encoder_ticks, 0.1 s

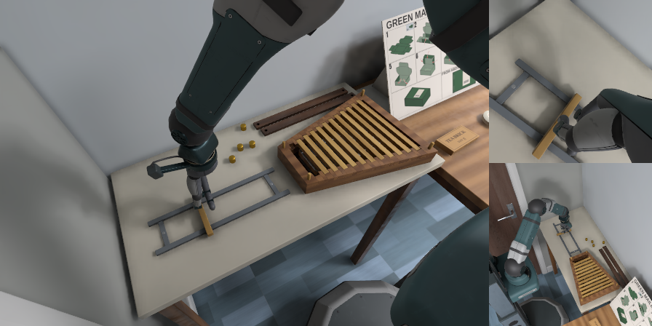R joints -34 51 94 32 43, 477 318 53, -55 12 -82, 82 -11 -57, 0, tips 37 62 109, 21 42 64, 5 42 115. Torso joints 686. Base. Camera 142 357 594, 58 -25 -78, -49 -87 -9
1666,2625,3114,2413,2533,0,37,62,109,21,42,64,5,42,115,686,0,0,2048

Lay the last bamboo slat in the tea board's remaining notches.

1657,2636,3097,2419,2546,0,37,62,109,21,43,64,5,42,115,686,0,0,2048
